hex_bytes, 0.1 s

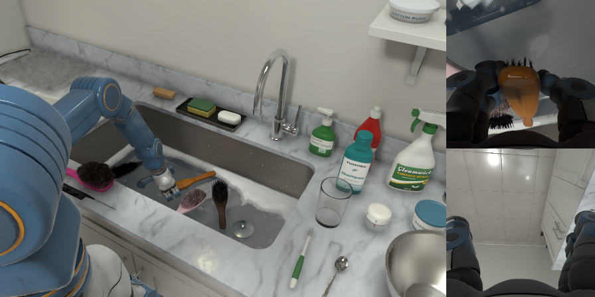R -116 344 136, 0 100 0, 51 0 86, 115, tips 0 -72 116, 15 70 117, -15 70 117. L -182 948 936, 21 97 12, -50 0 87, 25, tips 0 25 114, 15 -22 116, -16 -25 117. Camera 1047, 1 63 78, 100 -2 0

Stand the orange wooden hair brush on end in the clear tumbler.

8008008008008008000008008008008008008008008008007C1801702800800800E88800800800800800800800800800
